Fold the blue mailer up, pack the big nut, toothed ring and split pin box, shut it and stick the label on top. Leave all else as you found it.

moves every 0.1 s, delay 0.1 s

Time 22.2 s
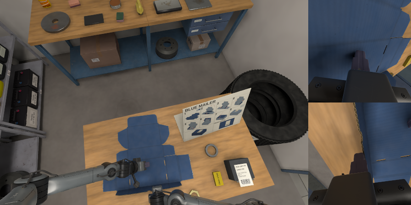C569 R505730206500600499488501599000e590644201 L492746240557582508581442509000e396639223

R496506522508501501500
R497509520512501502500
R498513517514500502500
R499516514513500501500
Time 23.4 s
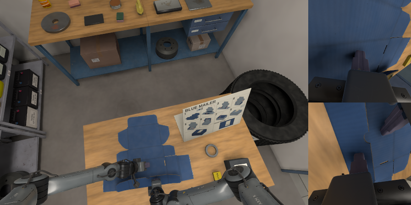C569 R503739219495595531489469594000e579642229 L492746240557582507581442509000e396639223

R503489491498500499500
R505477484496500499540
R505472481494500503500
R504474479493499507500
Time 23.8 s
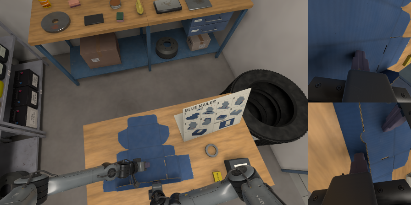C569 R504733214496596527488473595000e582641229 L492746240557582507581442509000e396639223

R504482478495498508500
R503491479497498508500
R502496487499499505500
hold
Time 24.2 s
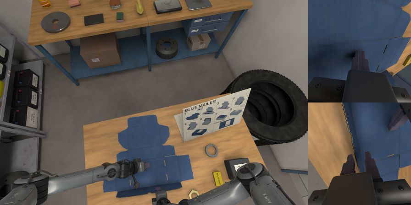C569 R506726206484597521489478597033e588638231 L493746239557582507581442509000e396639223

hold
hold
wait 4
R500501498
hold
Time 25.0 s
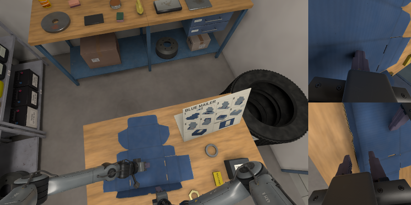C569 R506726205484596521489477597040e588637232 L493746239557582507581442509000e396639223

R500500499
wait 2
R501510498506499501500e481503508 L499492498
R502520498511498502500e474511496 L499480500500500501540
R500522503509499501500e489513479 L490468511500499497540
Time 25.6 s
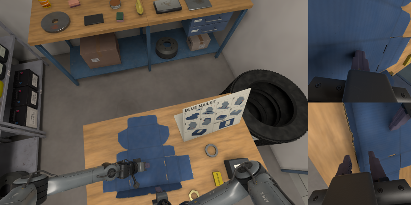C569 R506729205482595526488472595040e582640232 L493744239557582507581442510000e393638223

R502520505504500500460e503509474 L479462521499500494540
R500514506e505504484 L468464531499502491540
L461471536500503488537
L458475537500503487500
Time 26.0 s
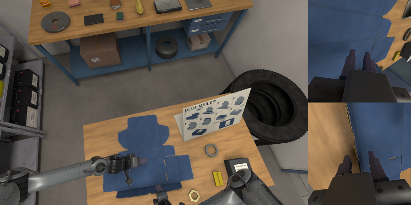C569 R507736206482593532488466593036e583642225 L482729249565576505575435509034e379626228

R500500500 L458475537499503487500
L459476539499503487500
L460478540499503487500
L466486545499503487500
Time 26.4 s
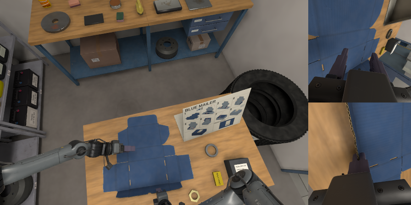C569 R507736206481593532488466593002e583642225 L464718266579562502561421507050e371616233

L473494551499503486500
L485503552499503486500e528513537
L494510551499503488500e540515547
L498512546500503490500e546515545
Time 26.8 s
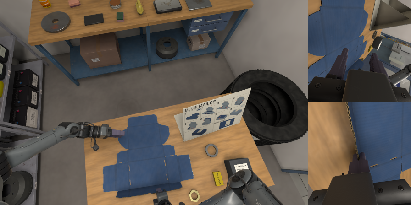C569 R506736206481593532488466593002e583642225 L454717288590544497544411506050e382620249

L498511537500502493500e547515536
L498507524500501496500e537511522
L499503511
hold
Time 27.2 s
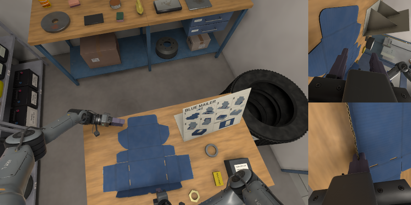C569 R507736207481593532488466593002e583642225 L453720301593535494536407505050e396624259

hold
hold
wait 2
L500501499
hold
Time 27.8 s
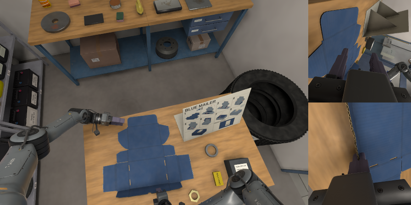C569 R507736207481593532488466593002e583642225 L453720302593536494536407505050e397624259

hold
L499500500
hold
R500501500499500500500
R502497501496499502500e518495494
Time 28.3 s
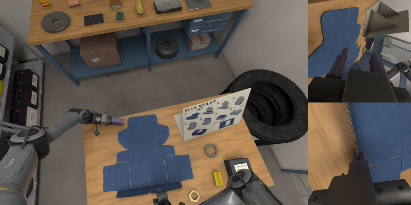C569 R507736207481593532488466593002e583642225 L453720301593536494536407505050e397624259

R504492502493499506500e535490488
R508486505489499511500e550482484
R509481508486498513500e555475488
R510479509485498514500e548471498
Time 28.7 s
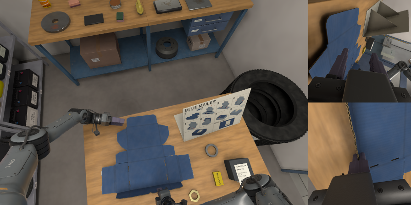C569 R509731208471594519489477597002e602635220 L453721301593536495536407505050e397625259

R509479508485498515500
R508483506487498512500
R506488504490499508500 L501501500
R502494502494500505500 L507503499500500499500
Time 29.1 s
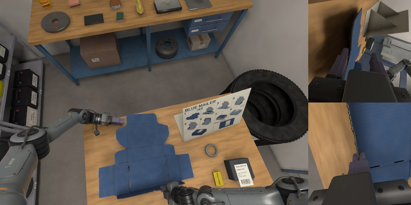C569 R513723211454589500488494599002e614625222 L453720301593536495536407505050e397625259

R500498500 L514506499
L518508499
L516508500
L516508500500500499500
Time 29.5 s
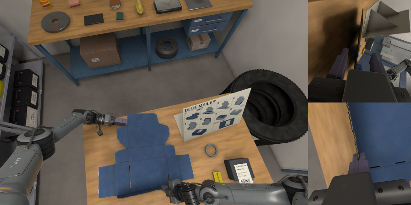C569 R513722212452588497488497599002e615624223 L459723301594535494535406505050e403627260

L515507499500500499460
L510504499500500500460
R500500500500500502500 L502502500500499500460
hold
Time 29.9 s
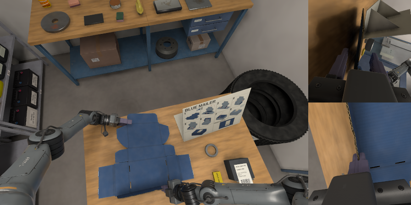C569 R513722212452588497488497599002e615624223 L464725301594534495534406505050e407630260

L500500500500500500500
L500499500500501500460
L500500500500500500472
hold
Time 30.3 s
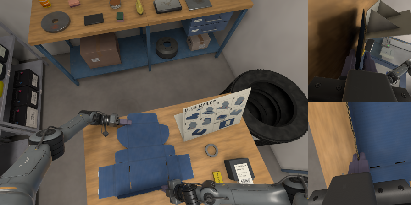C569 R513722212451587497488496599002e615624223 L464725301594534495534406505013e408630260

L500500500
hold
hold
hold
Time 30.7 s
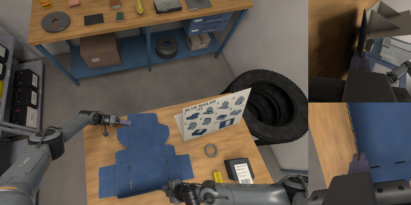C569 R513722212452588497488497599002e615624223 L464726301594534495534406505002e407630260

R499500500499500502500
hold
R498501500 L501496500502501499500
R496503500500500500500 L502488500505502499500
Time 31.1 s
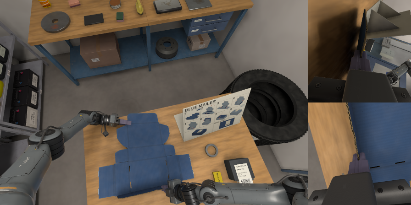C569 R513722212452588497488497599002e615624223 L464725301594534495534406505002e407629260

R494506499500500497500 L502481498511503497500
R493509499501500494500 L502479496518505495500
R493511499501500491500 L503477491524507493500
R492512499501501490500 L503475485528507492500
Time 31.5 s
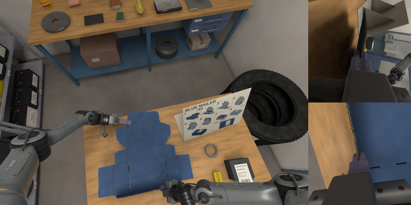C569 R510726211461592498487497599002e608629224 L466716300595530496528407477002e394625256

R491513499503501490500 L498476478530507492500
R492514498505501490500 L496478471530506492500
R494514499507502491500e474514502 L495480464530504493500e471488478
R494513498510502492500 L495483459529504494500
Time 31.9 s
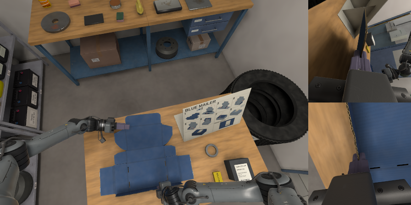C569 R508732209477597503487494599002e598636225 L464706289598520501516425436002e381620247

R494510499511502495500 L496482453528503496500
R496506499511501498500 L501480447528502499500
R498504499511501501500 L505479442528502502500
R499504500510501502500 L508479440528502503500
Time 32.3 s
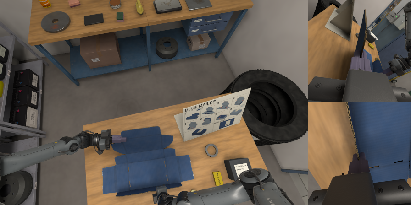C569 R506735208483597516487482597002e591639227 L463698271599516506513455411002e372614239

R500504500509501502500e480504509 L508484438527501503500
R501503500507501502500e485504503 L508492437526501503500
R501503501505500502500 L508499439525501503500
L507507442522501503500
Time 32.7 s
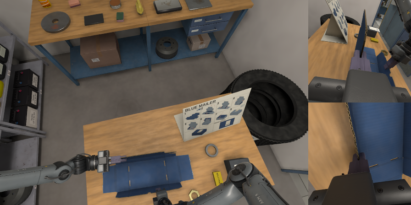C569 R506735207482594528487470594002e582640231 L467691243597517514514503401002e364607228

R501502502500501501500 L506513446520501503500
L506518451518501503500
L504521459514501503500e513521489
L503521469510501502500e513519491
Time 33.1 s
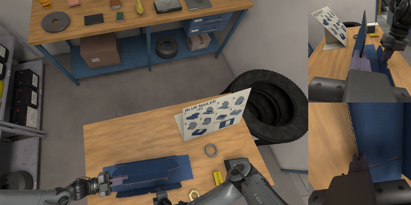C569 R506735207482594528487470594002e582640231 L470695222597515519514532406003e367614221

R501502503 L501518480506501502500
R501502501 L500514488502501502500
L499511495
L498508499498500502500
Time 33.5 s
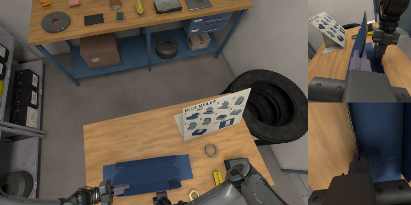C569 R506736207482594529488469594002e582640231 L471699216597514520513540409003e370619218

L497503506496500502500
R502502500498499501500e508501493 L496497516492500501500
R501501501496499501500e514501488 L495492527488500501500
R501501501495499500500e516500486 L493489536485500500500
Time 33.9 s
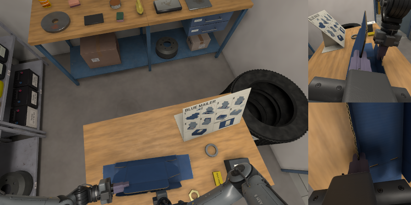C569 R506735208482595527488471595002e584640229 L470696222597515518513532406003e368615221

R501501501495499500500 L493490540484500500500
R501501501495500500500 L493494538485500500500
R501501501495500500500 L494498531488500500500
R502501501496500501500 L495502522492500500500
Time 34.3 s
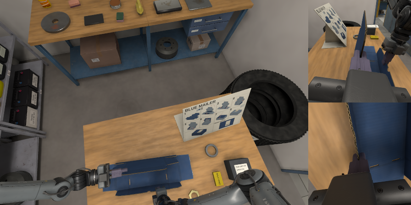C569 R506735208483596520488478597002e589640225 L468691238598516515513513402002e364608227

L496505512495500501500
R502502500499500501500 L497506504497500501500
L498506500
hold
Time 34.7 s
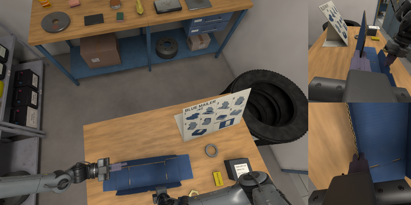C569 R506735209483597519488479597002e590640224 L468691241598516515513510401002e364608228

hold
R501502499500500499521
hold
hold
hold
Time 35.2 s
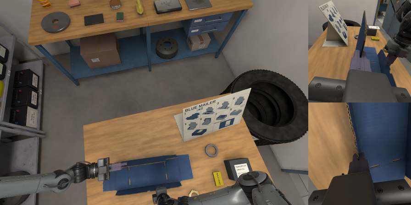C569 R506735209483597519488479597002e590640224 L468691241598516514513510401002e364608228

hold
hold
R501495499
R501484497
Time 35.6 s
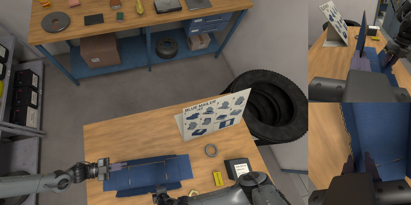C569 R506735208484597519487479597023e590640224 L468691241598516515513510401002e364608227

R504478492499505502476
R510478485497515505500
R517485480495526508500e521497480
R523495478493534510500e530497454
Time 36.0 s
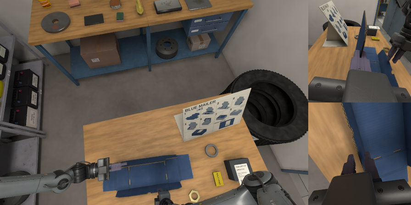C569 R510726203481596518510483598018e597638221 L468691242598516515513510401002e364608227

R529505482493538511500e534492448
R533511492494539512500e531486460
R534514501494540512500e528483472
R535515504493540512500e525483478
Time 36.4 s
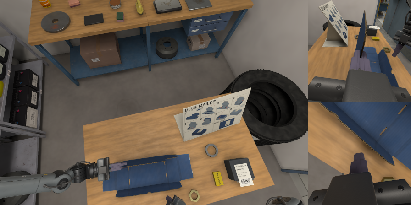C569 R524730199476595521565500576000e610632203 L468691241598516515513510401002e364608227

R531516507493539512500e519485483
R524517513493539512500e512490487
R515514521493533511500e507494494
R507508529493523508500e506495505
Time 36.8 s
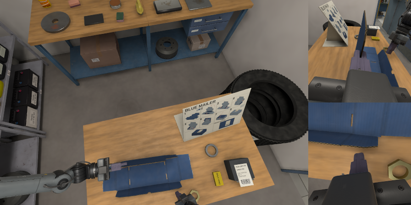C569 R534736205472593526594520529000e616628198 L468691241598516515513510401002e364608228

R500503535492513506500
R495501537491504504500
R489501534491499503500
R479502530491498503500
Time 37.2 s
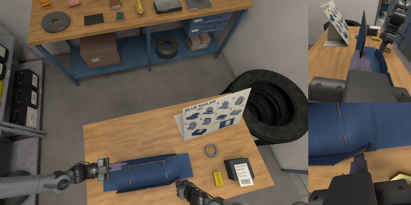C569 R533738219469593517594529515000e617626205 L468691242597516516515510402002e364608227

R471505522489498503500
R466507514487497503500e476516527
R465508503488497503500e472517523
R467508490489497502500
